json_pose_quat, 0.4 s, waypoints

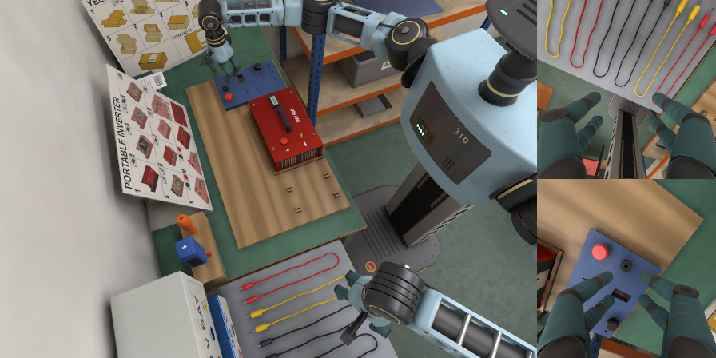R 477 -581 88, 0 1 -100, 50 -87 -1, 34, tips 18 -25 131, 19 25 131, -19 25 131, -19 -25 131. L 419 241 183, 0 0 -100, 43 -90 0, 66, tips 18 41 131, 19 -41 131, -19 -41 131, -19 41 131. Base. Camera 578 235 896, -10 -43 -90, -93 36 -6
{"right": {"position": [0.477, -0.581, 0.088], "rotation": [0.006, -0.966, -0.259, 0.001], "gripper": 0.034, "thumb": [0.018, -0.025, 0.131], "index": [0.019, 0.025, 0.131], "middle": [-0.019, 0.025, 0.131], "ring": [-0.019, -0.025, 0.131]}, "left": {"position": [0.419, 0.241, 0.183], "rotation": [0.001, 0.976, 0.218, 0.000], "gripper": 0.066, "thumb": [0.018, 0.041, 0.131], "index": [0.019, -0.041, 0.131], "middle": [-0.019, -0.041, 0.131], "ring": [-0.019, 0.041, 0.131]}, "base": [0.000, 0.000, 0.000]}

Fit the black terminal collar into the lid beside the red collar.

{"right": {"position": [0.475, -0.581, 0.041], "rotation": [0.001, -0.966, -0.258, -0.001], "ring": [-0.019, -0.025, 0.132]}, "left": {"position": [0.419, 0.242, 0.183], "rotation": [0.001, 0.976, 0.218, -0.001], "thumb": [0.018, 0.042, 0.131]}}
